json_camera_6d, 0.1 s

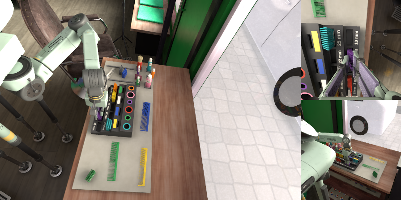R -244 60 797, -17 56 81, -99 -12 -12, 8. Base. Camera 798, 16 -56 -81
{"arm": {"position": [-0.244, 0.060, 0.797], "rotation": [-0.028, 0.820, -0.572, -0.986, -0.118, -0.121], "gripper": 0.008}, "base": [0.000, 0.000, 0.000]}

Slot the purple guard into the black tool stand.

{"arm": {"position": [-0.245, 0.063, 0.802], "rotation": [-0.028, 0.820, -0.572, -0.986, -0.118, -0.121], "gripper": 0.006}, "base": [0.000, 0.000, 0.000]}
